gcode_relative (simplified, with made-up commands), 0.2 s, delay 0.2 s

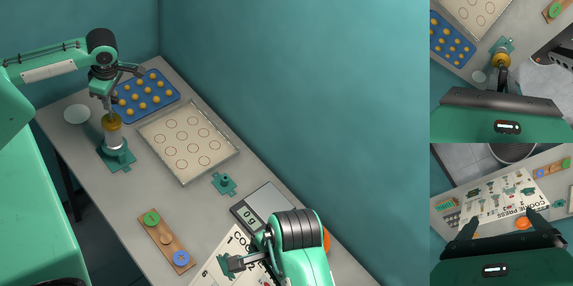R 459 -200 397, 0 0 -100, 0 100 0, 110. L 384 464 257, 0 0 -100, -72 -69 0, 15. Base. Camera 131 -398 1281, 35 48 -80, 87 -48 9

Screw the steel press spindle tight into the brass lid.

T2 G91 G1 X0.0 Y0.0 Z-0.5 A0.0 B0.0 C-22.8 S0.0
